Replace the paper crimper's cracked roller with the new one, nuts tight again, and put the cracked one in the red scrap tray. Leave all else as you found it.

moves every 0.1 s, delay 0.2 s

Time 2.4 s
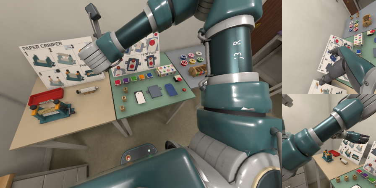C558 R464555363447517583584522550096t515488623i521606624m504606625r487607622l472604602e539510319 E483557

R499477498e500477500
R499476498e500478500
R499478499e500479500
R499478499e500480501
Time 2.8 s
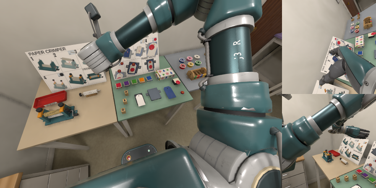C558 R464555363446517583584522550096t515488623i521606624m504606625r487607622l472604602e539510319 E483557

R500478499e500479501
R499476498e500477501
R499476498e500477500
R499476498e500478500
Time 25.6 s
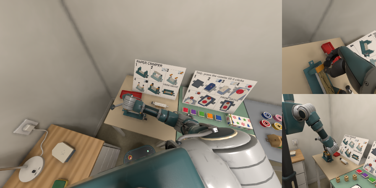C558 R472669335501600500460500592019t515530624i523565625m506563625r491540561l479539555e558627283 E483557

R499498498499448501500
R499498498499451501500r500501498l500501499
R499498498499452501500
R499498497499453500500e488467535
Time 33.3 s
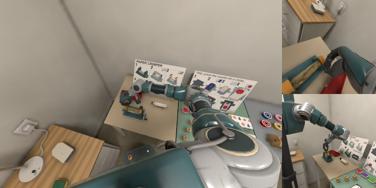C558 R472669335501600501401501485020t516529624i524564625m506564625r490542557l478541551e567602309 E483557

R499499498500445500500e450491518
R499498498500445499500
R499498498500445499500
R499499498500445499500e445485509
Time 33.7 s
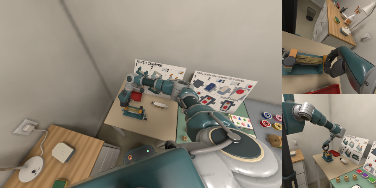C558 R472669335500600500444500417020t515529624i524563625m506564625r490542556l478541551e552600315 E483557

R499499498500445499500
R499498498501445499500
R499498498501446499500e461488500
R499499498501446499500
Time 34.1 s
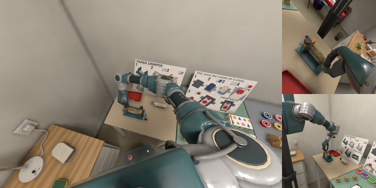C558 R472669334500600500516500401020t516528624i524563625m506564625r490542556l478541551e532595319 E483557

R499499498501454499500t499510497i499497499m500496499
R499499498501472499500t500502500i500499500m500499500
R499499498501489500500t500499500i500501500m500501500
Rt499499500i500501500m500502500
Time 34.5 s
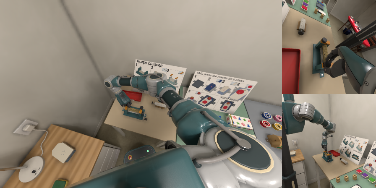C558 R472669334500600500574500432021t516528624i523564625m506564625r490542556l478541551e520591319 E483557

Rt499499500i500502500m500502500
Rt499498500i500502500m500503500
Rt499496500i500505500m500505500r500499502l500499502
Rr500499504l501497503
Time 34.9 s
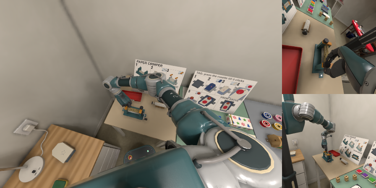C558 R472669335500600501577500436025t516525625i524565625m506566625r490542556l478541551e519590320 E483557

Rt499498500m500503500l501498505
R500499499500501500500r500499506
R500499499500517500500
R500499499500537500500i500501501r500499505l500500502e510505500
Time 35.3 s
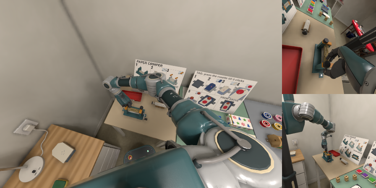C558 R472669335500600501577501436034t515522625i524570625m506571625r490541560l479539555e519590320 E483557

R500500499500551500500r500500502
R500500498500555500500r500500502l500500502
R500500498500556501500e540511501
R500500498500556501500
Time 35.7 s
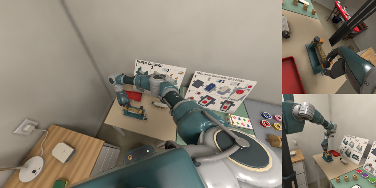C558 R472669335501600501535500406035t515522625i524571626m506571625r490540565l478539558e524592320 E483557

R500499499500556501500
R500500498500555501500e553510491
R499499498500555501500
R499499498500555501500
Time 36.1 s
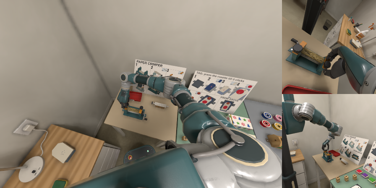C558 R472669335501600500460500408035t515522625i524571626m506571625r490540566l478539559e541597319 E483557

R499499498500554501500
R499499499501551501500e540501487
R498499498501548501500e532506484
R498499498501545501500e524517476
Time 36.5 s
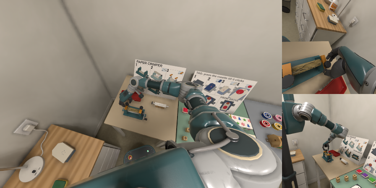C558 R472669335501600499408500460035t515522625i524571626m506571625r490540566l478539559e561600313 E483557

R498500497501545501500
R499500497501545500500
R498499498501545500500
R498499498501548500500
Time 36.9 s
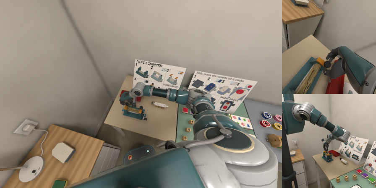C558 R472669335500600499403500523035t515522625i524571626m506571625r490540566l478539559e571605305 E483557

R499500499501552500500
R499500499501555500500
R499500499501556500500
R498499499501556499500
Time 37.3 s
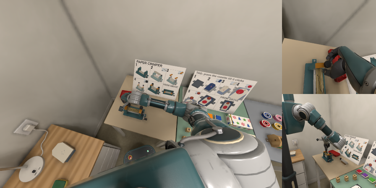C558 R472669335499600499439501579035t515522625i524571626m506571625r490540566l478539559e568617293 E483557

R499500498501556499500t500502500i500497500m500499500e445524476
R499499498501556499500t500506500i500493500m500495500
R500500498501555498500t500506500i500493500m500495500
R499499498500541498500t500506500i500493500m500495500
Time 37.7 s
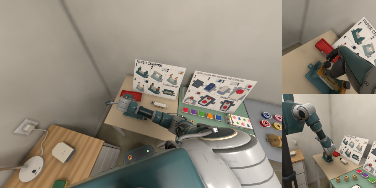C558 R472669336498600500512501599032t515523625i524570626m506571625r490540566l478539559e551630281 E483557

Rt500501500i500493500m500495500
R500499498500503499500t500501500i500497499m500499500
R500500498500495499500t501508498i499495498m500497498r500500499
R499500498500482500500t502516495i498493497m500495497r500500497l501501498e520498507
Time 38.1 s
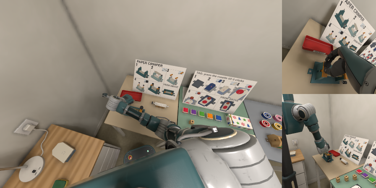C558 R473669335499600500554500584022t515527625i524563627m506565626r490540566l478539559e534633276 E483557

R499499498500464500500t502519494i498490497m500492497
R500499499500450500500t501517495i498489497r500500497l501501497
R500499499500446500500t501516495r500500497e557484520
R499499499500445500500m499493497r500500497l500500498
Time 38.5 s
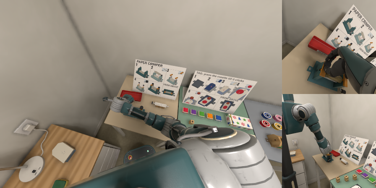C558 R472669335499600500524500597019t516530624i524563626m507565625r490540564l479540557e541632278 E483557

R499499498500445500500r500500497l500500498
R499499498500445500500
R499499498499445501500t500516495r500501497l500501498
R499499498499447501500
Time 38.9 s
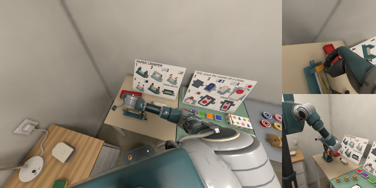C558 R472669335500600500450500587019t516530624i524563626m506564625r490540560l479540554e562624287 E483557

R499498499499450501500
R499498499500452500500r500501498l500501498
R499498499500454500500
R499498499499456500500e485476527
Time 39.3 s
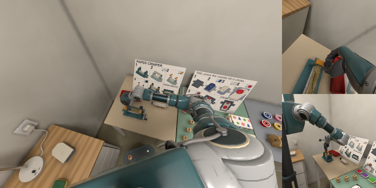C558 R472669335500600500408500540019t514529624i524562626m506564625r490541558l478541553e571610300 E483557

R499498499499454500500r500502499
R499499499499451500500
R498499499500447500500
R498498498500446500500
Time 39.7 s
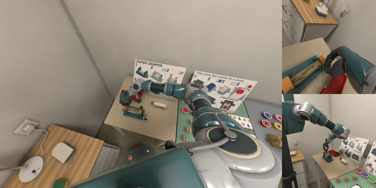C558 R472669335501600500405501470019t514529624i524562626m506564625r490543556l478542551e567600311 E483557

R498498498499445500500
R498499498499445499500
R498498498500445499500e444487511
R498498498500445499500e446483509
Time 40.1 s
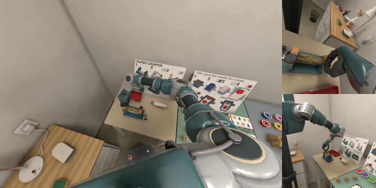C558 R472669335500600500450500413019t515529624i524562626m506564624r490543556l478542551e550599316 E483557

R499498498500444499500
R499498498500444499500
R498499497501445499500e462488498
R498498497501447499500t500516495i499492497m500495498
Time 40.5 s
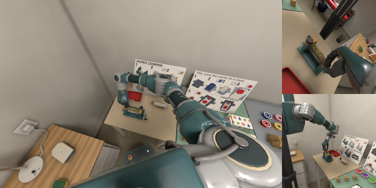C558 R472668335500600500523500403019t515529624i524562626m506563624r490543556l478542551e530593320 E483557

R499498497501461499500t500507498i499496499m500498499
R499499497500480499500t499500500i499500500m500501500
R499499497500493499500t500499500i500501500m500501500
R499499498t499499500i500501500m500502500
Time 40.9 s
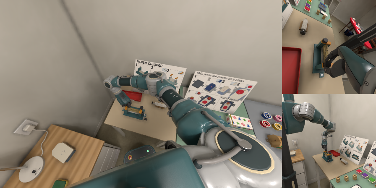C558 R472669335500600500575500434020t516528624i524563626m506564624r490543556l478542551e520590320 E483557

Rt499499500i500502500m500503500
Rt499497500i500504500m500504500
Rt499495499i500509499m500505500r500498504l500498503
Ri500507499l500499503
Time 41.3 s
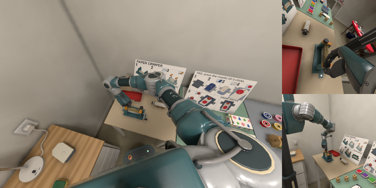C558 R472669334500600500577500436026t516525625i524565626m506567625r490543556l478542551e519589320 E483557

Rt499499500i500503500m500502501r500498507l501498506
R499500499500507500500r500500504l501500503
R499500498500526500500i500499500r500500504l500500503
R500500499501544500500l500500502
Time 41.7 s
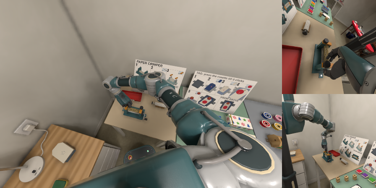C558 R472669335500600500577500436035t515521624i524572626m506571625r490541562l478540556e518590320 E483557

R501499499501553500500r500500502e527508502
R501499499500555501500
R500499499500555501500r500499501l500500501
R500499499500556501500r500499501e549510498
